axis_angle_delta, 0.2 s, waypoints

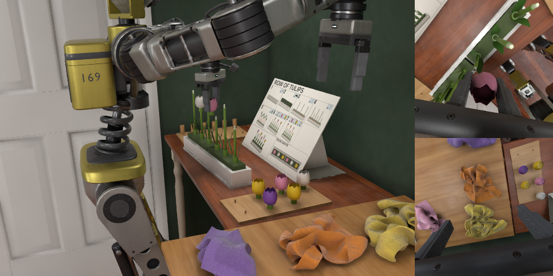R 418 -400 393, -8 0 -100, 0 100 0, 110. L 311 149 228, 0 0 -100, -81 -59 0, 38. Base. Camera -81 -1122 546, 27 91 -31, 96 -29 -4

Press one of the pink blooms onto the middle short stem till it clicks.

right position: 0.0 0.0 0.0; rotation: 0.82 -0.57 -0.09 0.2
left position: 0.6 0.3 0.2; rotation: 0.96 -0.21 -0.20 0.3; gripper: 2.8
base: 0.0 0.0 0.0
